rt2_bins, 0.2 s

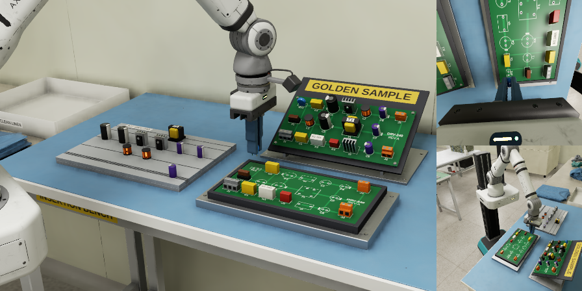R 624 -39 83, -1 0 -100, -91 -41 1, 7. Base. Camera -53 -915 553, 51 76 -39, 82 -57 -5

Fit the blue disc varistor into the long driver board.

0 129 127 119 128 128 128 255 128 128 128
